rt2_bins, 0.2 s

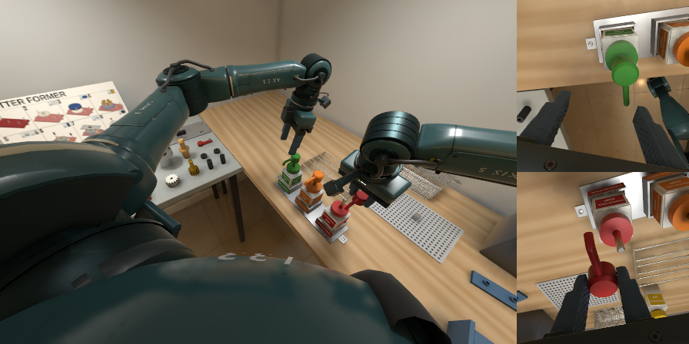R 436 -29 197, 31 -15 -94, 40 92 -1, 30. L 518 211 204, -14 12 -98, -69 -72 1, 69. Base. Camera 96 44 541, 57 38 -73, 55 -83 0

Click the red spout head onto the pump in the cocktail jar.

0 130 143 118 128 128 128 204 123 157 142 128 128 128 46 128 128 128
